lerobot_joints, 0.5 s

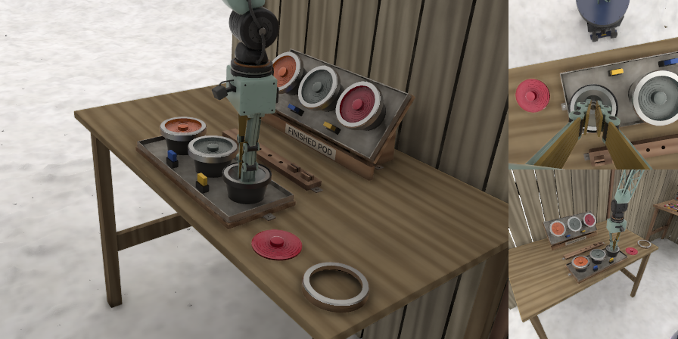R joints 17 54 101 0 24 2, 785 -229 80, 0 0 -100, 31 95 0, 11. Torso joints 259. Base. Camera 106 -1147 679, 54 70 -46, 81 -59 5
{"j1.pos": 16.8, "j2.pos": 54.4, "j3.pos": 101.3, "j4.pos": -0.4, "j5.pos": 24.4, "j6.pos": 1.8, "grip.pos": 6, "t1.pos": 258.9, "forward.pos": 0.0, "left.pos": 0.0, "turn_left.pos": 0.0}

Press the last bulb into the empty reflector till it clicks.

{"j1.pos": 16.8, "j2.pos": 54.7, "j3.pos": 101.2, "j4.pos": -0.4, "j5.pos": 24.2, "j6.pos": 1.8, "grip.pos": 15, "t1.pos": 259.0, "forward.pos": -0.1, "left.pos": 0.0, "turn_left.pos": 0.0}
